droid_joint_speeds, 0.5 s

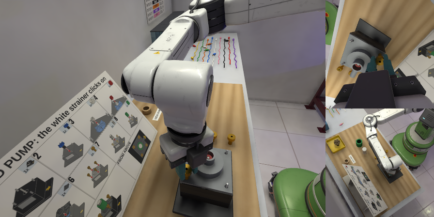R joints 20 80 -96 99 -101 85 132, 714 241 140, 0 0 -100, 79 62 0, 23. Torso joints 447. Base. Camera 691 446 494, 23 -74 -63, -97 -21 -10

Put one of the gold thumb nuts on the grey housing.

[0.00, 0.00, 0.00, 0.00, 0.00, 0.00, 0.04, 0.65, 0.000, 0.000, 0.000, 0.000]
